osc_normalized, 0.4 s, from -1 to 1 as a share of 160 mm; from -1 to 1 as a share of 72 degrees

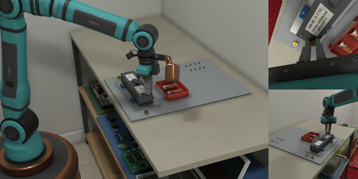R 650 -217 74, 0 1 -100, 48 88 0, 14. Camera 541 -1786 898, 3 89 -46, 100 -7 -7

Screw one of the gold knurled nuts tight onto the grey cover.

[-0.002, 0.002, -0.002, -0.003, 0.001, -0.660, 1.00]
